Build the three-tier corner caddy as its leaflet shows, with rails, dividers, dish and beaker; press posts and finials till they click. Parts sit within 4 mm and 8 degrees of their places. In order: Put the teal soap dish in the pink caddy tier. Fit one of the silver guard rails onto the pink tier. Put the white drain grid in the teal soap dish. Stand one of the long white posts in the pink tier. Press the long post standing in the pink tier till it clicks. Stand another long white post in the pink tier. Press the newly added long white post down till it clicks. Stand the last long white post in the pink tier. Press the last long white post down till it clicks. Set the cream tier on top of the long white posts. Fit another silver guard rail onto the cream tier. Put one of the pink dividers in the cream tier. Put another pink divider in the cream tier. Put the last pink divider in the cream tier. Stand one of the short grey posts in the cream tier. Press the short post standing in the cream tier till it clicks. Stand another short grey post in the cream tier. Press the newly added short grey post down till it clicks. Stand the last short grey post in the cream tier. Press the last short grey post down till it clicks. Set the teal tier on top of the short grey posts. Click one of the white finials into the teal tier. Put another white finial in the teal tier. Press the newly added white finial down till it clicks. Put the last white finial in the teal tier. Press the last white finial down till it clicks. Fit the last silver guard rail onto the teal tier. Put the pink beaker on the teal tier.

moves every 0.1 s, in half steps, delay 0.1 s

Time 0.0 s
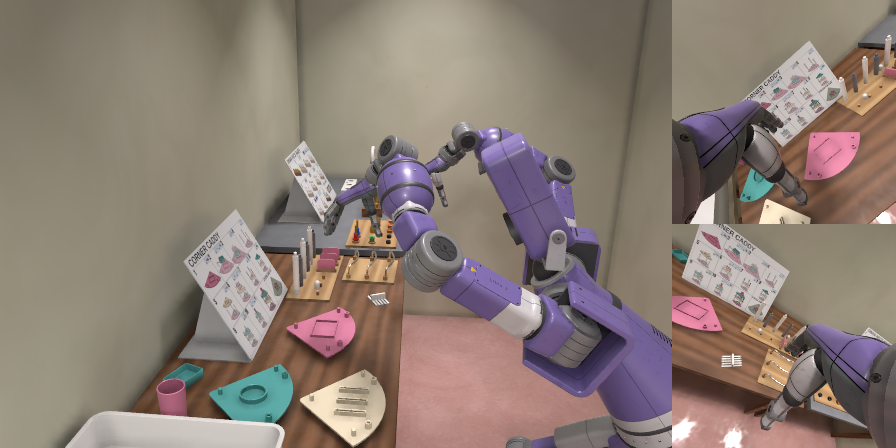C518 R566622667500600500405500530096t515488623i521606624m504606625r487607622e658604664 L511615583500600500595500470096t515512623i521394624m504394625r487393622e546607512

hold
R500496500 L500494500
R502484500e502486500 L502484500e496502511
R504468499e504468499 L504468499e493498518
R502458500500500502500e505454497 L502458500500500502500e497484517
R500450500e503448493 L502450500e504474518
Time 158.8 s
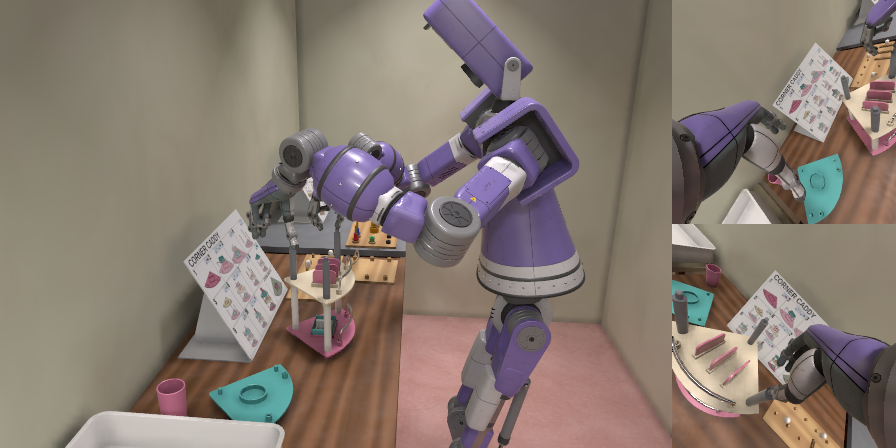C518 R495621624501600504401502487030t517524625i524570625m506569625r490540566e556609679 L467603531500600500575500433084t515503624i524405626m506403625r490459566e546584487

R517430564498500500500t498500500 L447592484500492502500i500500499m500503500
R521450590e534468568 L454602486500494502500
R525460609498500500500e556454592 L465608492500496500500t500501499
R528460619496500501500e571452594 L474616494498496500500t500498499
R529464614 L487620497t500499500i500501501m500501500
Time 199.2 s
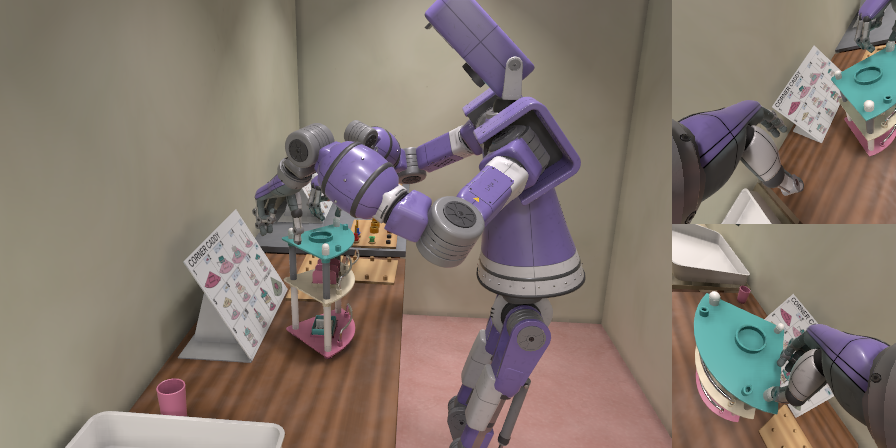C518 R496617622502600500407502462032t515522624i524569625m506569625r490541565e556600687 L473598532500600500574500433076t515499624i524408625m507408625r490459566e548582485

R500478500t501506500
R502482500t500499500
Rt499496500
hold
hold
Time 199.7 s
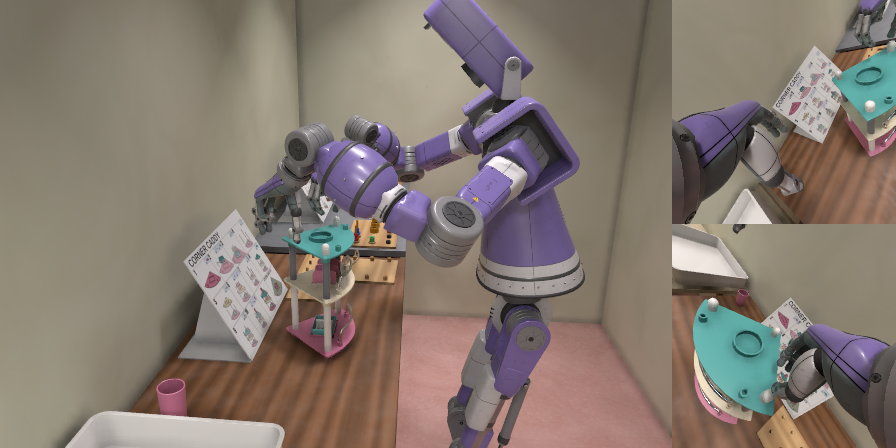C518 R495613622500600499407500462028t516526624i524569625m506569625r490541565e555599687 L472597532500600500574500433076t515499624i524408625m507408625r490459566e548582485

hold
Rt499496501i499506502m500497498
Rt499485502i497517502m499484486
Rt500473501i497529501m499476469
Rt501469498i494529497m500478460
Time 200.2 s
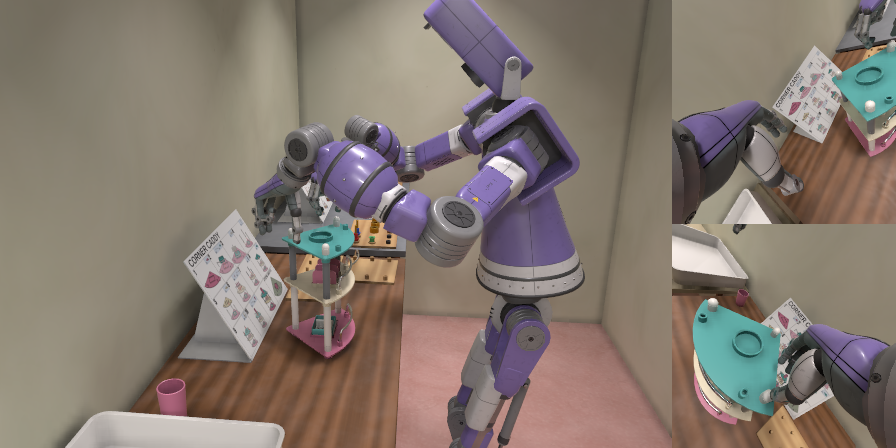C518 R495613622500600499407500462038t514516626i522580627m506559617r490541565e555599687 L472597532500600500574500433076t515499624i524408625m507408625r490459566e548582485

Rt501476497i494520496m501491468
Ri495509497m501500481
Rm500500490
hold
R500502502t499502501i499492502m500499497
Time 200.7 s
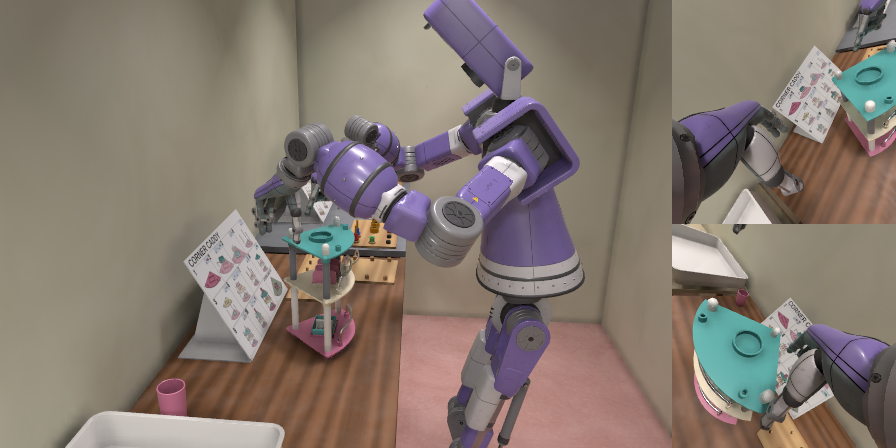C518 R495613622500600499407500462072t515488623i516606624m506544576r490541565e555599687 L472598532500600500574500433076t515499624i524408625m507408625r490459566e548582485

R504512518498502500500t500508502i500489502
R509526537498506500500t500512501i500489501
R516542562498510500500t500513501i500489496
R521554583499514502500t500510500i500489491
R524562593499516502500i500488484e593500565
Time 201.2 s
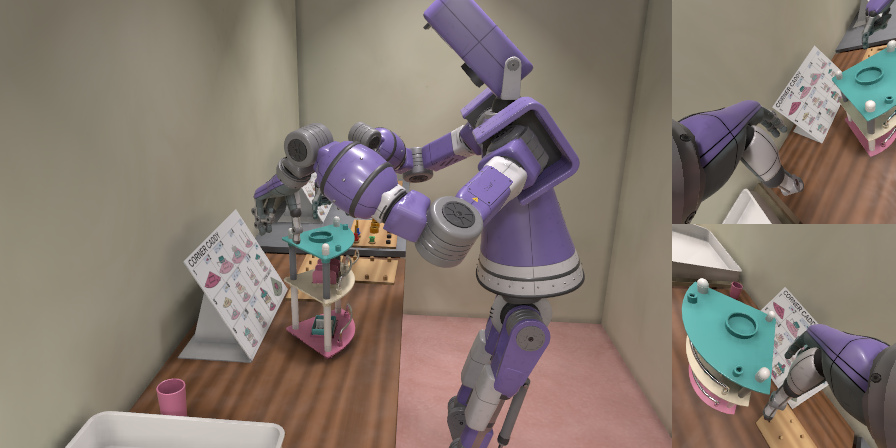C518 R498620633500600498405499468051t515501626i515590624m506544574r490541565e563601693 L472598532500600500574500433076t515499624i524408625m507408625r490459566e548582485

R525564597497518503500t500501497i501489485
R527562596497516503500t500504494i501490491
R527564598499516502500t500510486i501489497
R525564599499516502500t500511484i501489500
R525564597497516503500t500510487i501490500
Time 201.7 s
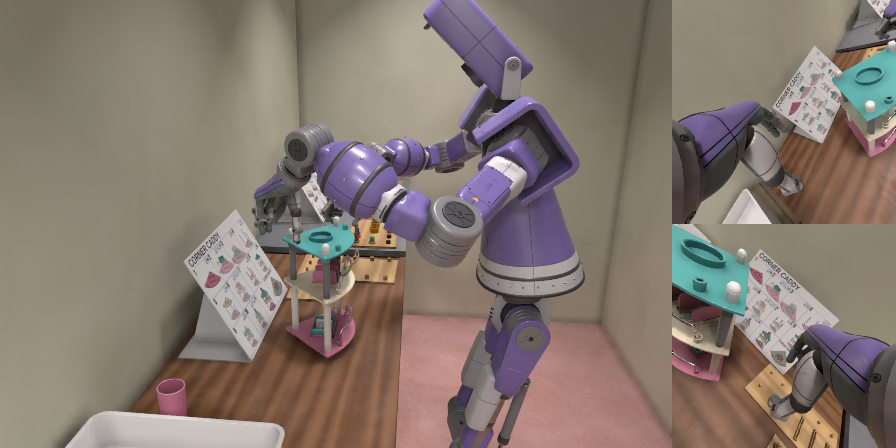C518 R505639662496600496401496484028t516513613i517569608m506544574r490541566e594596710 L472598532500600500574500433076t515499624i524408625m507408625r490459566e548582485

R525566599497518503500t501509494i501495500
R525564599499518502500t501510498i500497500
R525566599499518502500t502511499i500498500
R525566599499516502500t501509500
R527566598498516500500t500500499i500497499
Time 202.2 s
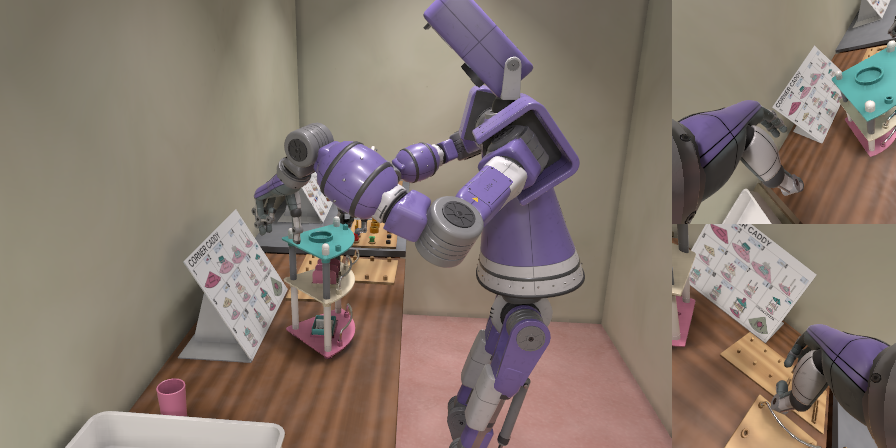C518 R512657689493600494400493501011t517528607i518564608m506543574r490541566e607587715 L472598532500600500574500433076t515499624i524408625m507408625r490459566e548582485

R527564596499516502500t500505497i502490495m500500498r500500499
R523562581499514502500t501500500i500500499m500500501r500500501
R516556562498512500500t501503501i500502501m500500501
R508550535t500501501m500500501
R503542514t500501500
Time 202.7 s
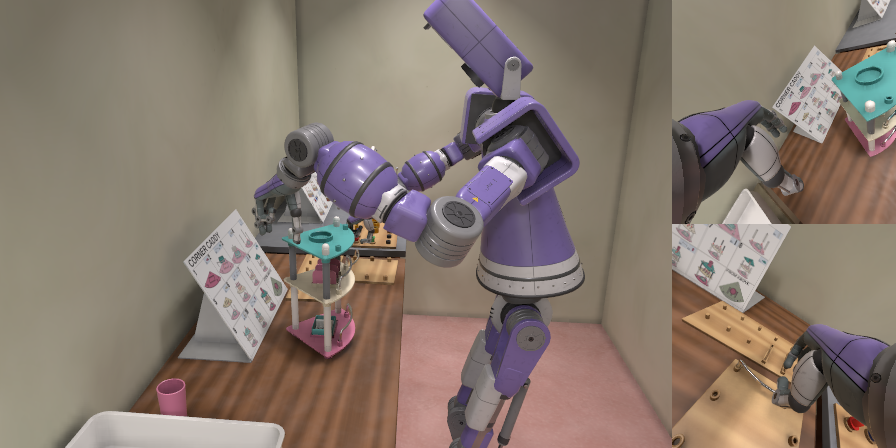C518 R517673709492599493401492512008t518530607i518562608m506543575r490541566e609589714 L472598532500600500574500433076t515499624i524408625m507408625r490459566e548582485

R500524502
hold
hold
hold
hold
R498520500500502500500
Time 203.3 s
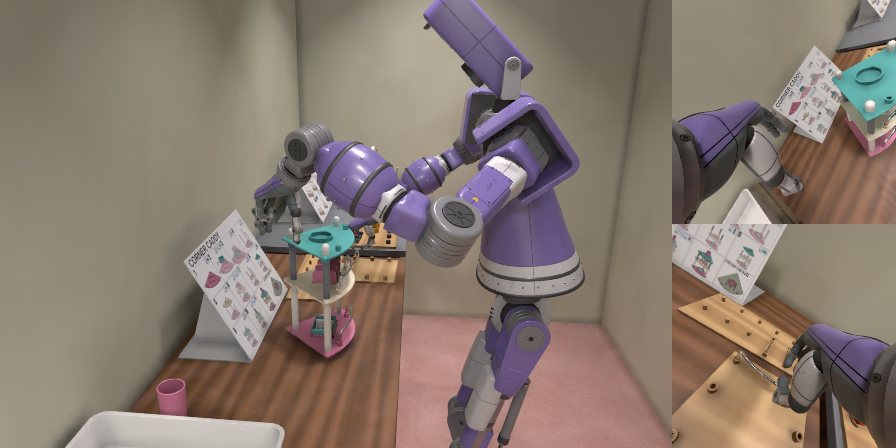C518 R518676709491599493401492512007t518531606i518563608m506543574r490541566e609591714 L472598532500600500574500433076t515499624i524408625m507408625r490459566e548582485

R498540500t500503500i500497500
R500542500t500505500i500495500
R500534500500500500500
R500520500i501495500
Ri501495500
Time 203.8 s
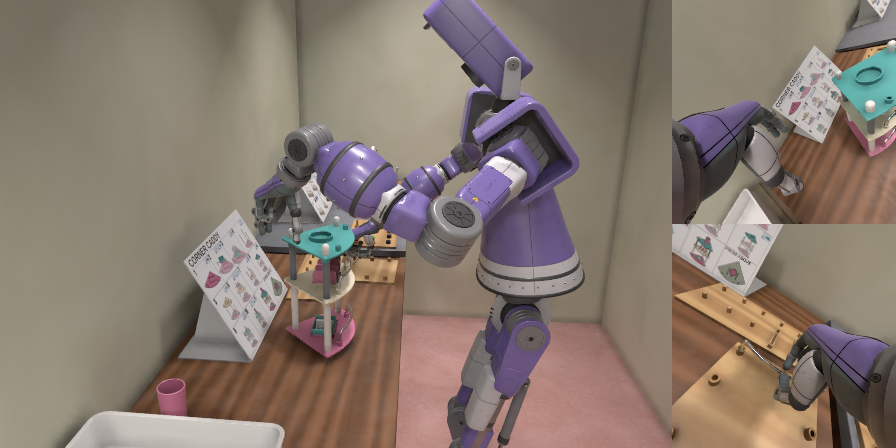C518 R517685709492599493401493513000t518535606i518558608m506543574r490541566e607598711 L472598532500600500574500433076t515499624i524408625m507408625r490459566e548582485

Rt500501500i501495500
Rt500502500i500495500
Rt500499499i500499499
Rt500502498i500497498m500500498r500500498
Ri501497497m500500497r500500497
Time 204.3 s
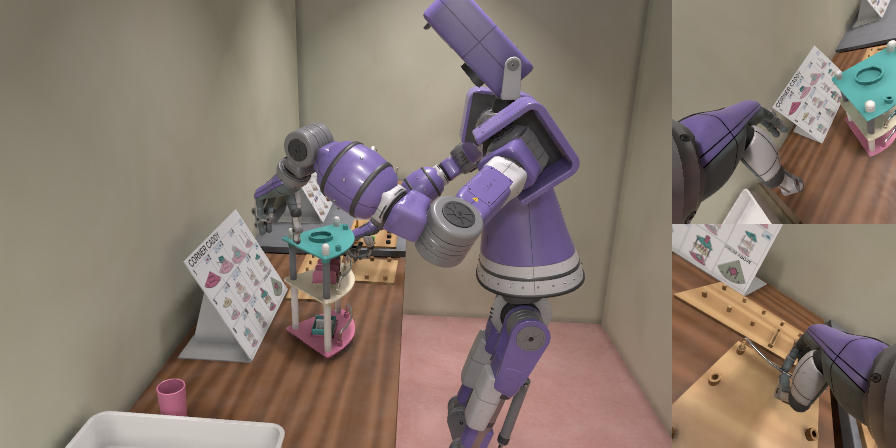C518 R517685709492599493401493513000t518535606i519554608m506543574r490541566e607598711 L472598532500600500574500433076t515499624i524408625m507408625r490459566e548582485

Rt501504498i501496498m500500497
Rm500500497r500500497
Rm500500497r500500497
R500498500m500500497
R500490500m500500497r500500497
R500478500
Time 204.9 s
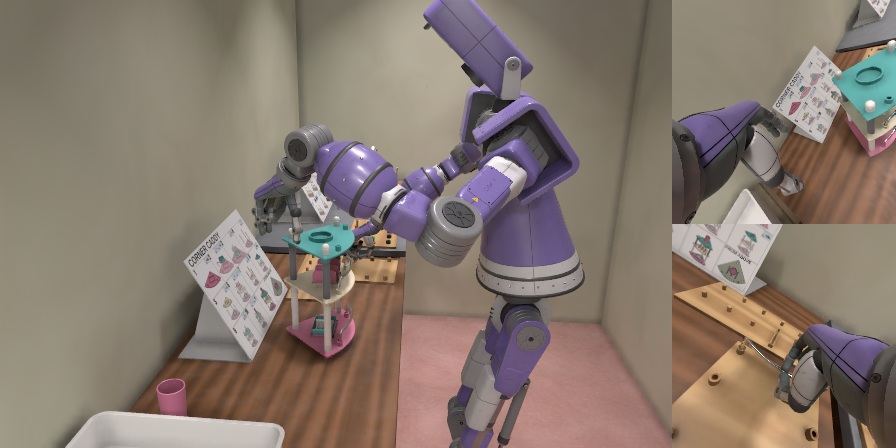C518 R517685709492599493401493513000t518536605i519553608m506543568r490541561e607597711 L472598532500600500574500433076t515499624i524408625m507408625r490459566e548582485

R500458500m500500497r500501497
R502440500
R502412501
R500390500t500503499m500501499r500501499
R500378498498500499500
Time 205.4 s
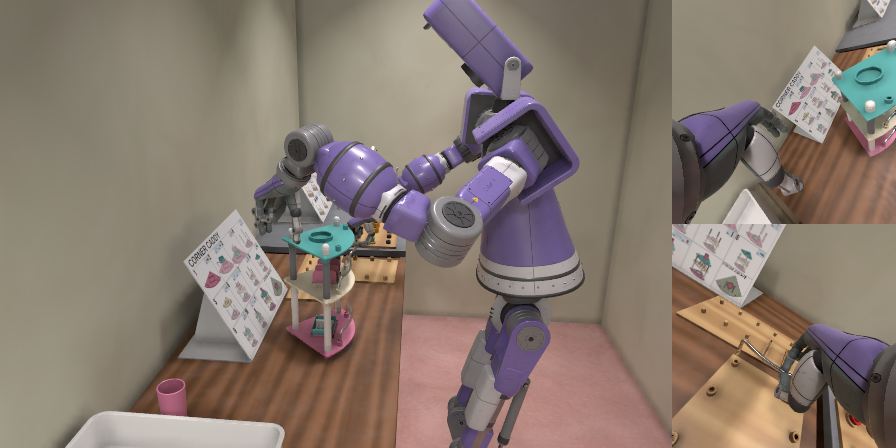C518 R517671709491599493401492513000t518536605i519553608m506543565r490542558e610588715 L472598532500600500574500433076t515499624i524408625m507408625r490459566e548582485

R501374498
R499374496
R495372489
R489380470
R481388447e505470495
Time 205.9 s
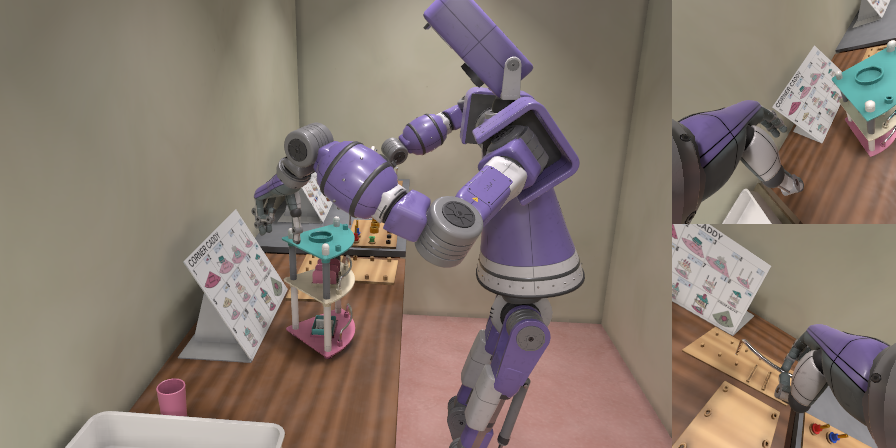C518 R517633707492599493401493513000t518536605i519553608m506544564r490542557e612555719 L472598532500600500574500433076t515499624i524408625m507408625r490459566e548582485

R471414419500498498500e493548504
R465438401499498496500e466630502
R460462390e427668486
R456472383500498498500e398650466
R459482378
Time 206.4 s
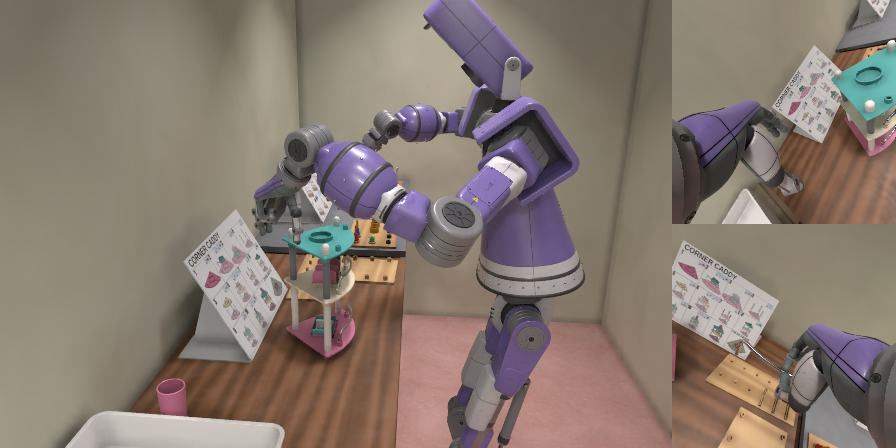C518 R509615685493599492401494513000t518536605i519553608m506544564r490542557e605577718 L472598532500600500574500433076t515499624i524408625m507408625r490459566e548582485

R467482374501498498500
R478486372
R485484372500498498500
R495484374
R503484374500498498500
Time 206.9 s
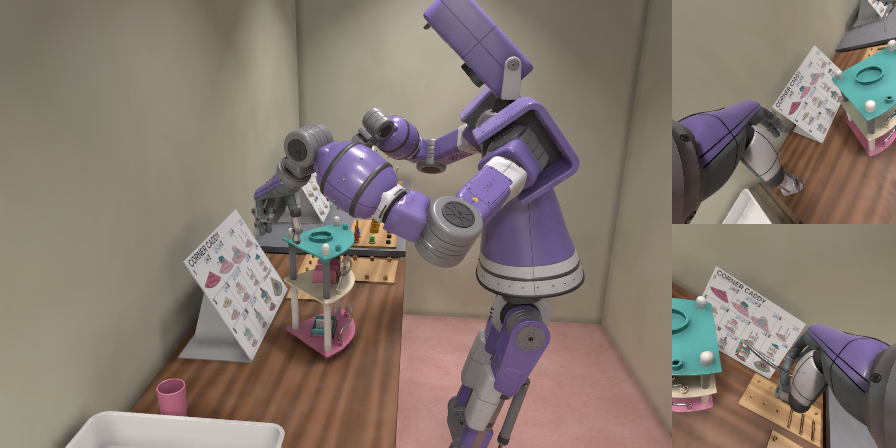C518 R501610651495600492401496511000t518536605i519553608m506544564r490542557e573598702 L472598532500600500574500433076t515499624i524408625m507408625r490459566e548582485

R510486376e409492429
R518484373499498496500e410458441
R520484374e412434440
R520486382e422428438
R518494399500498498500e439436440
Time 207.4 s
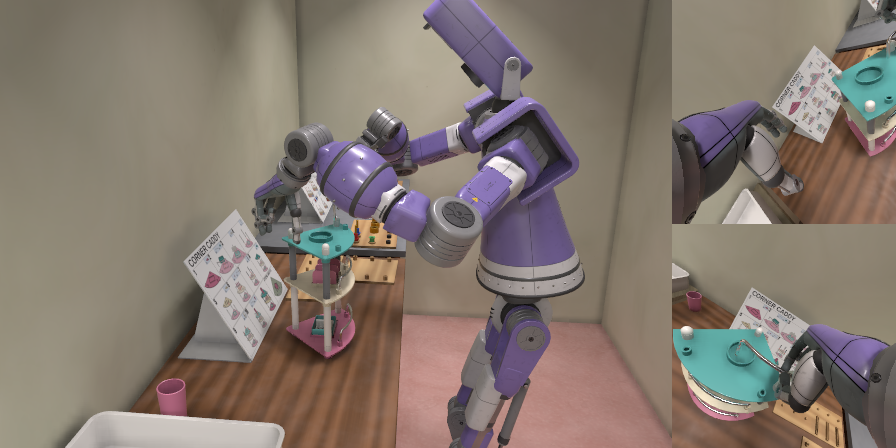C518 R505606616497600492400498510000t518536605i519553608m506544564r490542557e548592683 L472597532500600500574500433076t515499624i524408625m507408625r490459566e548582485

R513502425e458450452
R508518457e480470478
R504534481e493486497
R501524494e501494504
hold
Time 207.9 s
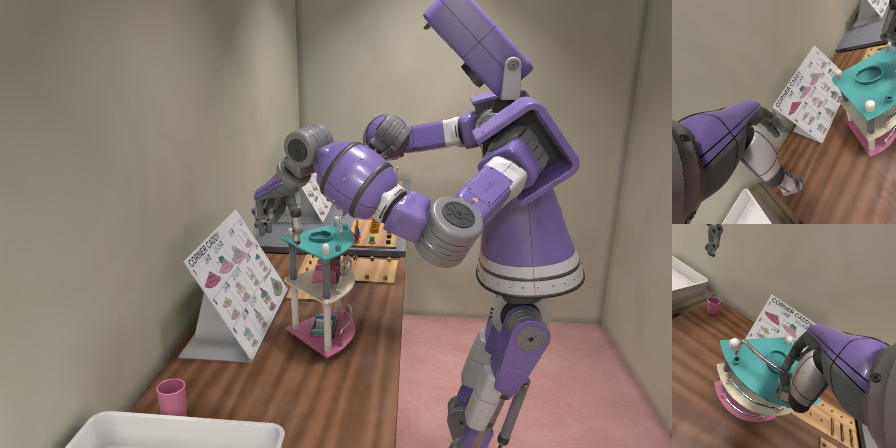C518 R508610598498600492400499509000t518536605i519553608m506544564r490542557e538580673 L472598532500600500574500433076t515499624i524408625m507408625r490459566e548582485

hold
hold
hold
hold
R502508501502508508500e495490495
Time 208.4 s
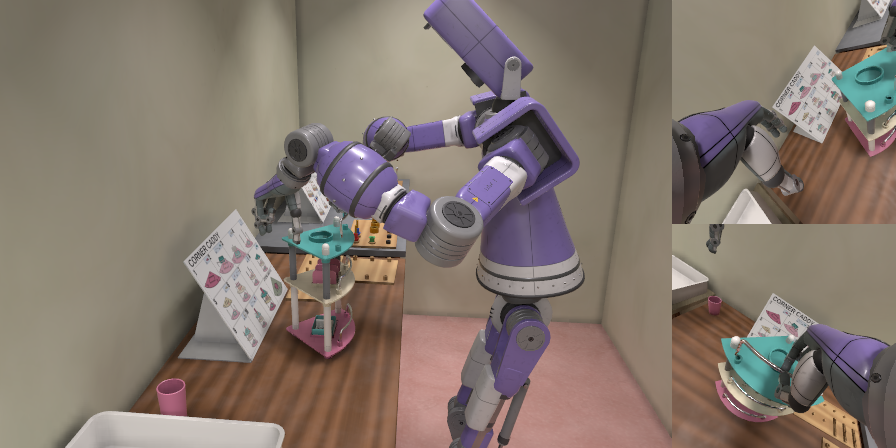C518 R508610598498600492400499509000t518536605i519553608m506544564r490542557e538580673 L472598532500600500574500433076t515499624i524408625m507408625r490459566e548582485

R503516503505516513500e489482488
R502516501505512511500e491490490
R500514500e499500496
R500520500
R500524500
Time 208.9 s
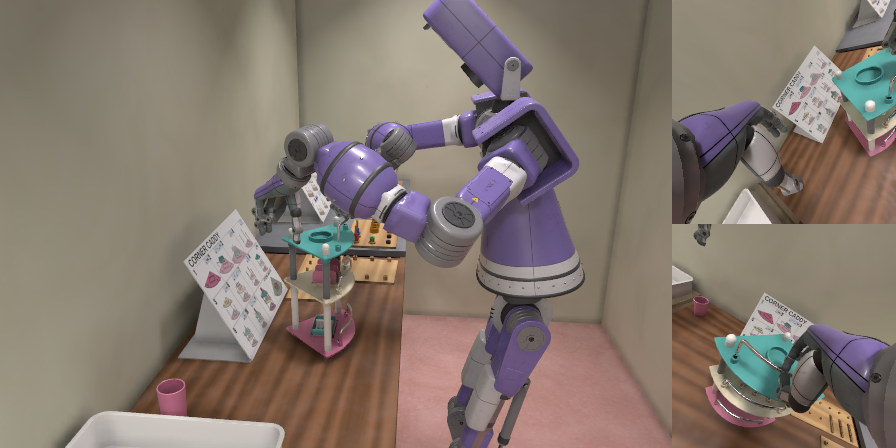C518 R508614599490599495402491516000t518536605i519553608m506544564r490542557e537578672 L472597532500600500574500433076t515499624i524408625m507408625r490459566e548582485

R500524500
R500520500
hold
hold
R500500500
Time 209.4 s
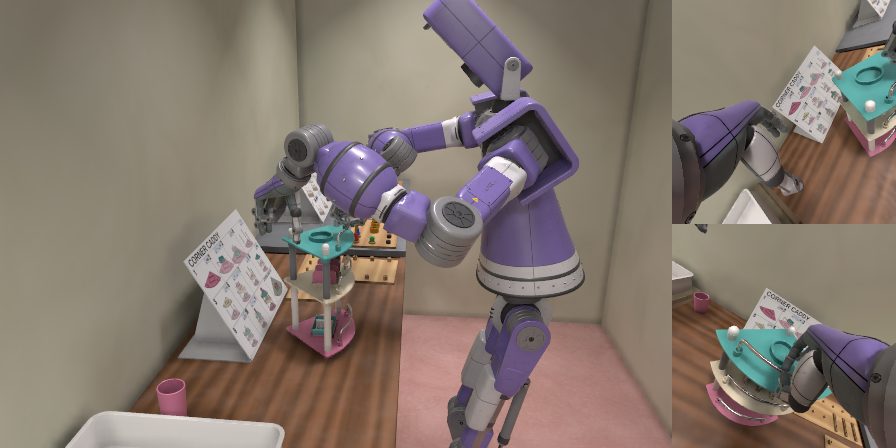C518 R508619598491599495402492516000t518536605i519553608m506544564r490542557e537581672 L472598532500600500574500433076t515499624i524408625m507408625r490459566e548582485

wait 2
Rt500502500i500498499
R500498500t500501500i500499500
Rt500499500i500501500
Rt500498500i500502500
Rt500497500i500503499
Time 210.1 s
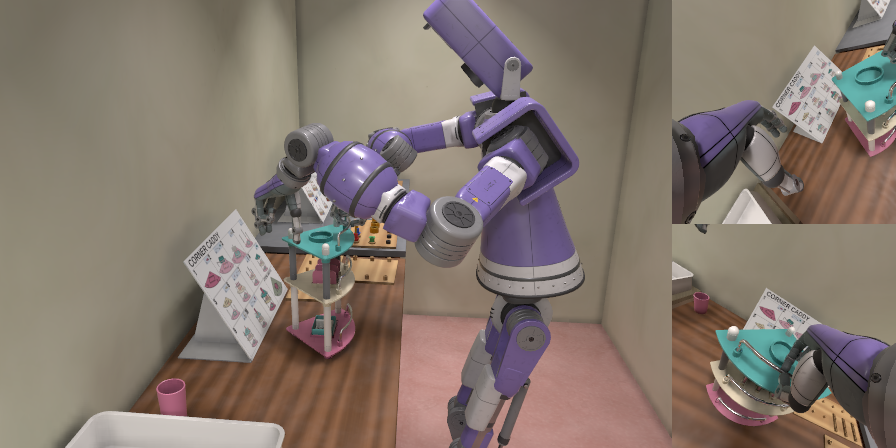C518 R508618598491599495402492516000t517535606i519554608m506544564r490542557e537581672 L472598532500600500574500433076t515499624i524408625m507408625r490459566e548582485

Rt500496501i500503500
Rt500495501i499508500m500499504r500499503
Rt500497500m500500506r500499505
Rt500499500m500500506r500498506
R500496500m500500506r500499505
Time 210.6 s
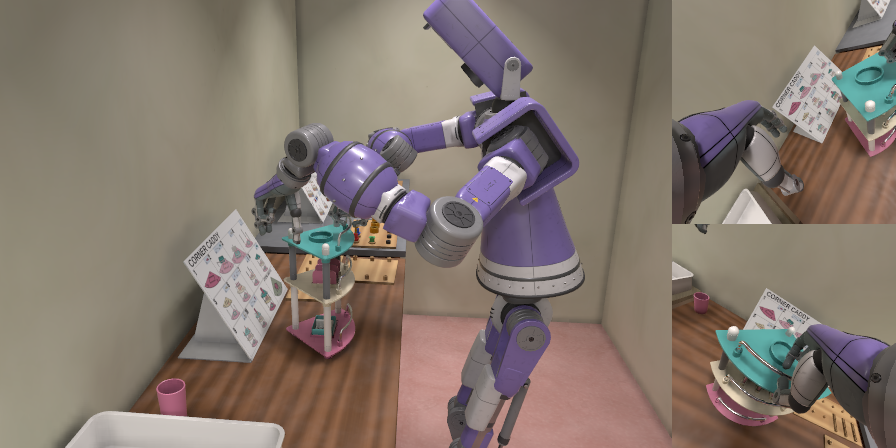C518 R508618598491599495402492516007t517530607i519561608m506544568r490542560e537581672 L472598532500600500574500433076t515499624i524408625m507408625r490459566e548582485

R500480500r500499504
R499458502e494470499
R499432506m500500501e492430508
R500416516500496500500e497402521
R499422539501490498500e518418549
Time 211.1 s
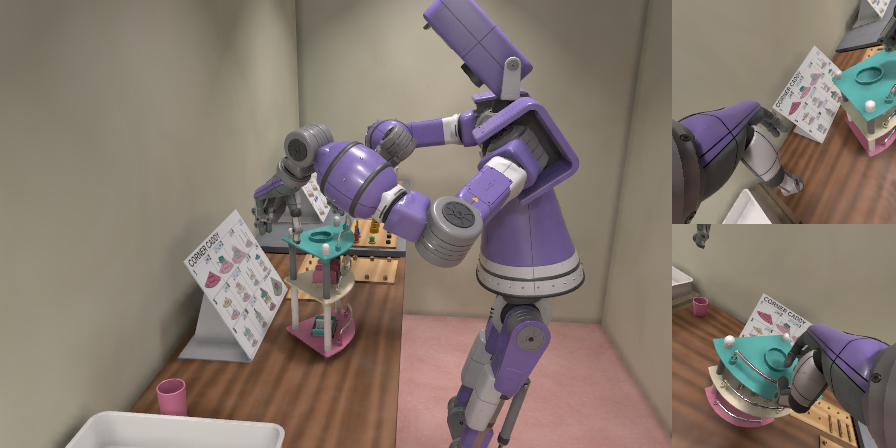C518 R508607600490599495402491516008t517531607i518563608m506543574r490540566e536567674 L472597532500600500574500433076t515499624i524408625m507408625r490459566e548582485

R497436566503484495500e542452576
R496440587503476497500e565470596
R496446599503474497500e579482603
R496446606503474495500e586496595
R495446604503472495500
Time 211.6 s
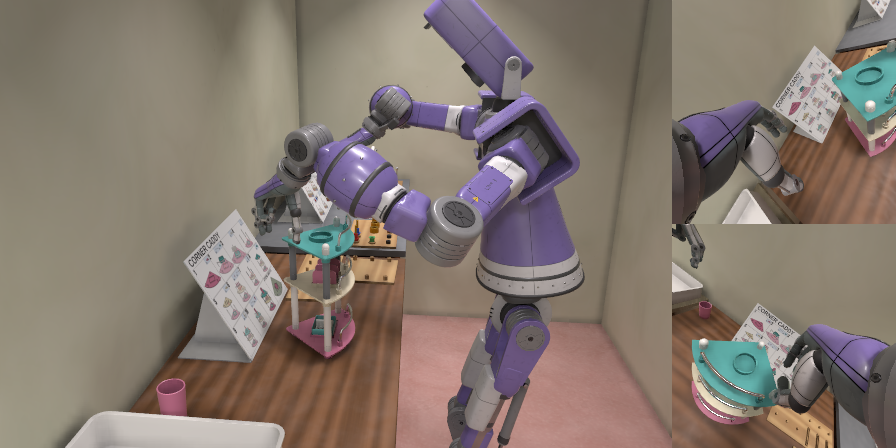C518 R507590621494600496400494497008t517531607i518563608m506544574r490540566e554559699 L472598532500600500574500433076t515499624i524408625m507408625r490459566e548582485

R493446604503472497500
R494448606503472497500
R494446606503472497500
R495446604503472497500
R496450597503474497500
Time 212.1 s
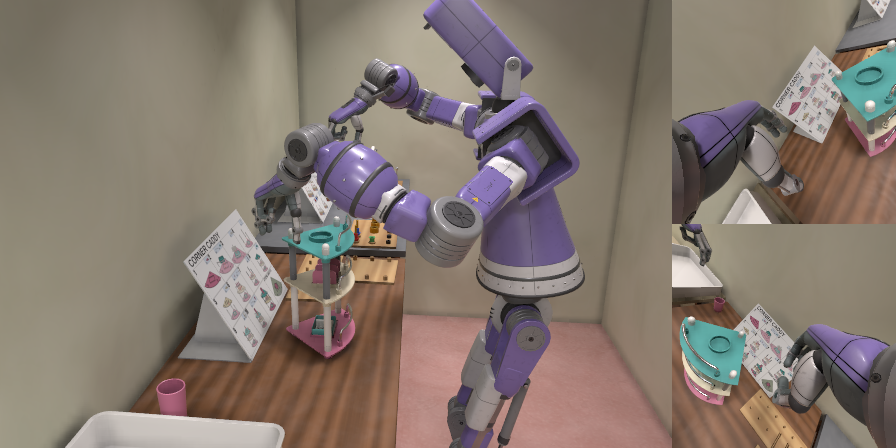C518 R506575650498600497405497470008t517531607i518563608m506544574r490540566e575558712 L472598532500600500574500433076t515499624i524408625m507408625r490459566e548582485

R496456589503476497500
R497466568503482497500
R497480540503490497500
R498492519502496500500
hold
